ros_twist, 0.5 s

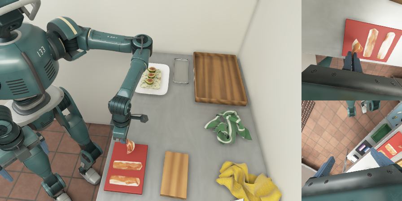R 369 -194 243, 0 0 -100, 0 100 0, 110. L 449 126 90, 1 0 -100, 52 -85 1, 4. Base. Camera 867 -230 902, -43 54 -73, 76 64 3

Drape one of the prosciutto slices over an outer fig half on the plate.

right_twist: {linear: {x: 0.000, y: 0.000, z: 0.000}, angular: {x: 0.00, y: 0.00, z: 0.00}}
right_gripper: {position: 0.110}
left_twist: {linear: {x: -0.080, y: 0.194, z: 0.062}, angular: {x: 0.00, y: 0.00, z: 0.00}}
left_gripper: {position: 0.006}
cmd_vel: {linear: {x: 0.000, y: 0.000}, angular: {z: 0.000}}
